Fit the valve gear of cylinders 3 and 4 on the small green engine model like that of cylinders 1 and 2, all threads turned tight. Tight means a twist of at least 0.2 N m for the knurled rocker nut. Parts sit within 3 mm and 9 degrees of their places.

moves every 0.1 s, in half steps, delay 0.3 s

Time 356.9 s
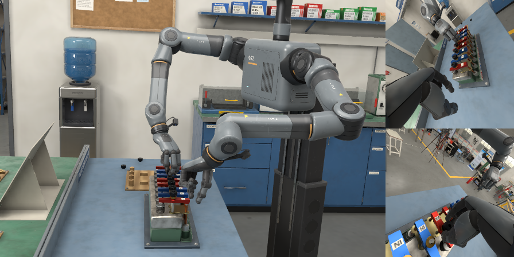C513 R485627649499600500552501415023t517528624i525566625m506567625r487540567e476515728 L506619566487599489566500425013t516474623i525433625m506457574r487460567e611557570

R500502500498578499500t501511497i500494499m500497498r500500497
R502500501500594500500t501510497i500496499m500498499
R502500501499596502500t502510497i500495499m500498499r500500497e507562566
R501500498499596502500t502510497m500497499r500500497
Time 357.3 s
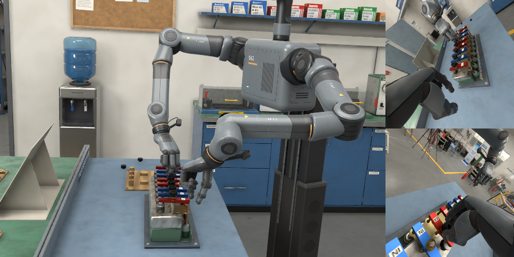C513 R485627649500600500537500407019t517529624i525565624m506564624r487540566e476517732 L506619566487599489566500425013t516474623i525433625m506457574r487460567e611557570

R501500498499596502500i499493498m500495498
R501500498500596500500t502510497r500500497e504556484
R499500497500594500500m500496499
R499500497501596503500r500500497e505556449
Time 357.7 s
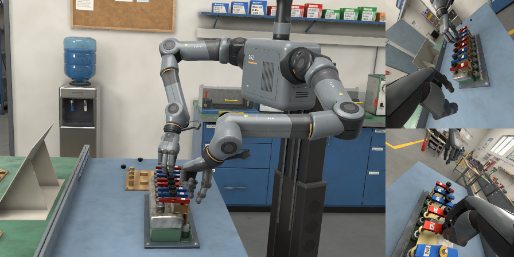C513 R485627649500600500467500406018t516531623i525565625m506565624r487541562e477529745 L506619566487599489566500425013t516474623i525433625m506457574r487460567e611557570

R499500497501596503500
R499500497501594503500e514556436
R498500499502594501500t503511497r500501499
R498500499502594501500e526556439
